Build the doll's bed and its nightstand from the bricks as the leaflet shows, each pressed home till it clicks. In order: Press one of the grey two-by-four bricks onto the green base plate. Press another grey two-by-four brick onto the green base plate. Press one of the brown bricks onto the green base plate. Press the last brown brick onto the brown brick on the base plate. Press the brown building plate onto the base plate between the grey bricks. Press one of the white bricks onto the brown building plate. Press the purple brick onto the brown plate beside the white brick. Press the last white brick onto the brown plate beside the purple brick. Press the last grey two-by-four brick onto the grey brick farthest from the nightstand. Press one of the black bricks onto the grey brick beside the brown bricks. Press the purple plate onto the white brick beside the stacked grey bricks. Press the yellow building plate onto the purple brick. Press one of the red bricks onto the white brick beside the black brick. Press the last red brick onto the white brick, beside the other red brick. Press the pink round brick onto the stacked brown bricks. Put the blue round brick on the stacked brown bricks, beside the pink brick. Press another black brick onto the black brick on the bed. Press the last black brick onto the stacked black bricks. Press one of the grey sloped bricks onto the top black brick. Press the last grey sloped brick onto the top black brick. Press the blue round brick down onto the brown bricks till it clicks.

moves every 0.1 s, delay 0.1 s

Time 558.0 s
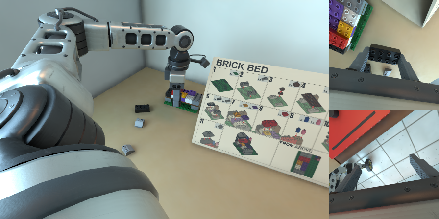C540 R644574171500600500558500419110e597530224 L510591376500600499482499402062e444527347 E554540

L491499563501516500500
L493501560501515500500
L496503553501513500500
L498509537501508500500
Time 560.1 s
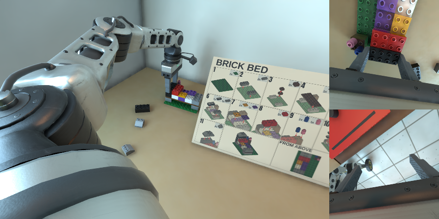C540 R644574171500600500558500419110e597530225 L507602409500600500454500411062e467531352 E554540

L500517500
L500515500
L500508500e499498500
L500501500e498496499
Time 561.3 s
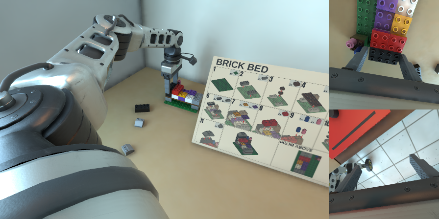C540 R644574171500600500558500419110e597530224 L507602409500600500454500411069e467530351 E554540

L500498499
L499487499
L494476496500498500500
L478479486500491500500
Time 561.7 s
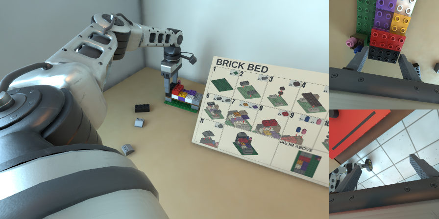C540 R644574171500600500558500419110e597530224 L507600409500600500454500411069e466529351 E554540

L460490475500483500484
L452502469499477500500
L452510467499475500500
L456518470500476500500
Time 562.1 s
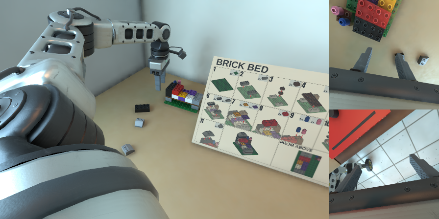C540 R644574171500600500558500419110e597530224 L493595400500600500475500403053e444528347 E554540

L461523475500479500500
L474524483499485500500
L486522491499491500500
L494514496
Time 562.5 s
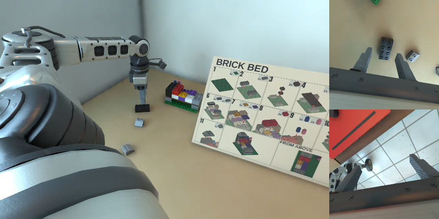C540 R644574171500600500558500419110e597530224 L477604389500600501506501400053e427534338 E554540

hold
hold
hold
L500506500
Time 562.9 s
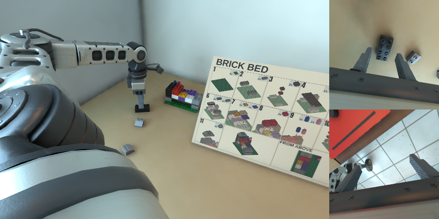C540 R644574171500600500558500419110e597530224 L475607388500600500509500400053e426535338 E554540

L500513500
L500516500
L501515500500499500500
L500512500
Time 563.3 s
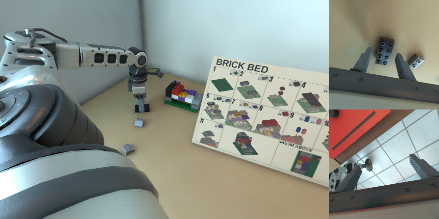C540 R644574171500600500558500419110e597530224 L475613388500600500510500400053e427534339 E554540

L500506501
L500502500
hold
L500501500500500500460
L500500500500500500460
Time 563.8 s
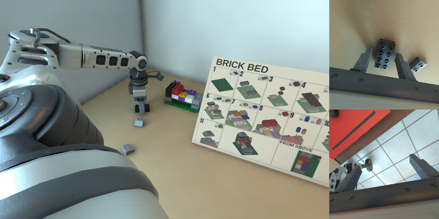C540 R644574171500600500558500419110e597530224 L475615388500600500510500400053e428534339 E554540

L500500500500500500460
L500500500500500500490
L500500500500500500490
L500500500500500500490
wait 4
L502488501500498500500
L506475504500494500500
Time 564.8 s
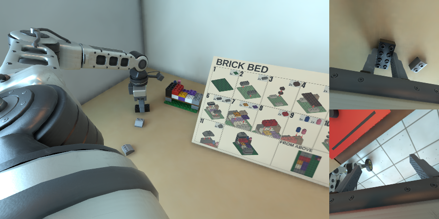C540 R644574171500600500558500419110e597530224 L475615388500600500510500400030e428534339 E554540

L515466510500484500500
L525463516500475500500
L532465520500469500500
L535469523500467500500
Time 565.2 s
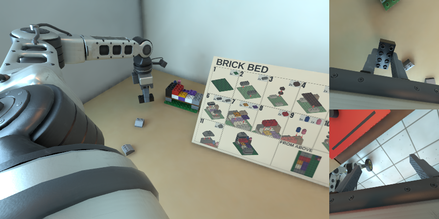C540 R644574171500600500558500419110e597530224 L481602392500600500532500405030e431533341 E554540

L537474525500466500500
L539479525500467500500
L539489525500470500500
L536500523501475500500e553494509
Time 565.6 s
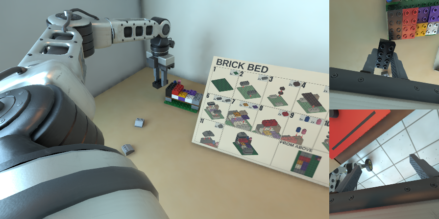C540 R644574171500600500558500419110e597530224 L497590402500600499574499433030e450527349 E554540

L522511515501484500500e536501505
L508517507501493500500
L500514501
hold
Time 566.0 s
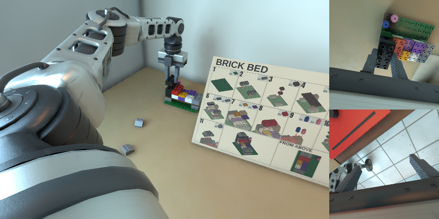C540 R644574171500600500558500419110e597530224 L508594409500600500589500454030e466528351 E554540

L500500500
hold
hold
L499503500
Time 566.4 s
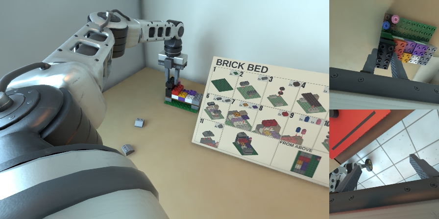C540 R644574171500600500558500419110e597530224 L508595409500600500589500454030e466528351 E554540

L499506500500499500500
L500506501
L500506500
L500506500
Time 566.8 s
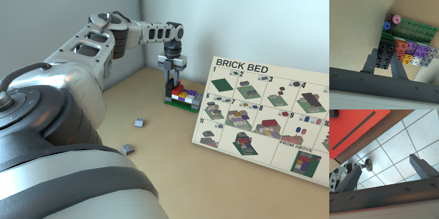C540 R644574171500600500558500419110e597530224 L507597409500600500589500455030e466529351 E554540

L500509500
L500514500
L500519500
L500517500
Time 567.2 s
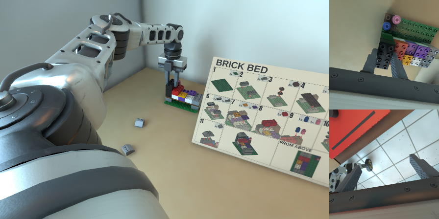C540 R644574171500600500558500419110e597530225 L508598410501600501589500455030e467530352 E554540

L499516500
L499509500
L500502500
L500500500
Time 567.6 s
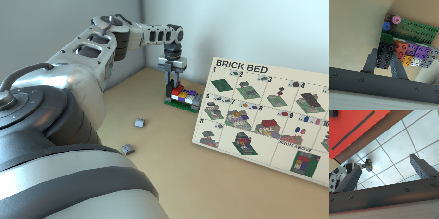C540 R644575171500600500558500418110e597530225 L508598410501600501589500455030e466530352 E554540

hold
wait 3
L499500499499500501500
hold
L499501499
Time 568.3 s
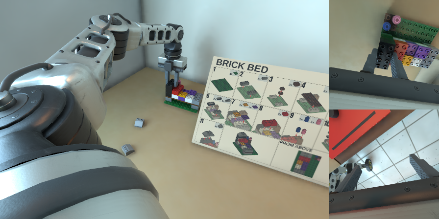C540 R644574171500600500558500419110e597530224 L508598409500600500589500455030e466530351 E554540

hold
hold
L499500499499500501510
L499500499499500501507
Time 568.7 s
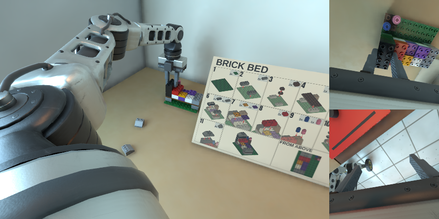C540 R644574171500600500558500419110e597530224 L508598409500600500589500455030e466530351 E554540

hold
L501500500500500500500
L500498500
L499486499
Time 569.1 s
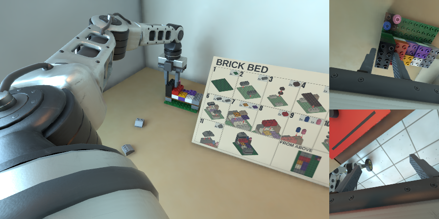C540 R644574171500600500558500419110e597530224 L507598409500600500589500455037e466530351 E554540

L496475495
L486479482500498500500
L476490469500495500516e449495491
L469500460500494500500e442502486
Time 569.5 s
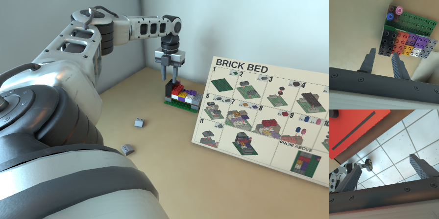C540 R644574171500600500558500419110e597530224 L501590402500600500591500458052e452527349 E554540

L466509455499493500500
L464516452499492500500
L463520452499491500500
L465523455499492500500
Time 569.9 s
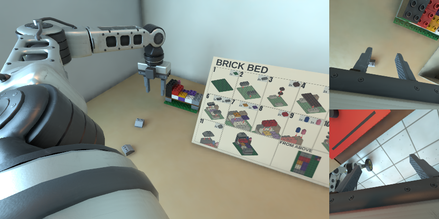C540 R644574171500600500558500419110e597530224 L488594384500600500594500467053e433531342 E554540

L468525459500493500500e462519469
L475525467500494500500e472516474
L484522478499496500500
L491515488
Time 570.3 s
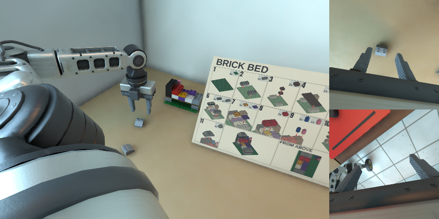C540 R644574171500600500558500419110e597530224 L476604368500600501597500477053e417539330 E554540

L496507495
hold
hold
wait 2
L501500501
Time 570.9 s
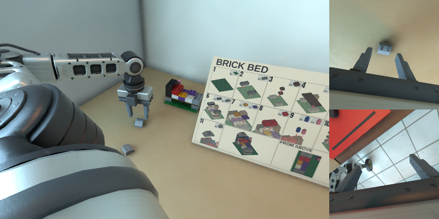C540 R644574171500600500558500419110e597530224 L474607366500600500597500477053e415540328 E554540

hold
hold
L500501500
L500506500
L499512500
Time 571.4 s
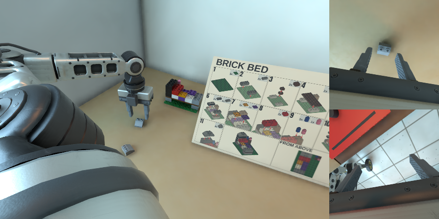C540 R644574171500600500558500419110e597530224 L475607366500600500597500477053e415539328 E554540

L499516501
L500516500
L500511500
L500506500
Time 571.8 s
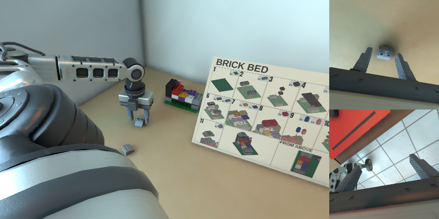C540 R644574171500600500558500419110e597530224 L474614367500600500597500477053e416539329 E554540

hold
hold
L500500500500500500460
L500500500500500500460
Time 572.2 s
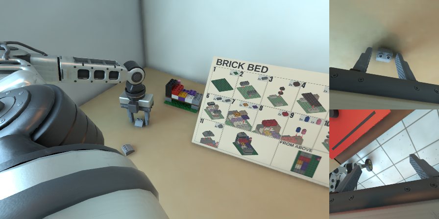C540 R644574171500600500558500419110e597530224 L474615367500600500597500477053e416538330 E554540

L500500500500500500460
L500500500500500500490
L500500500500500500490
L500500500500500500490
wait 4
L503488504500501500500
L508475511500502500500
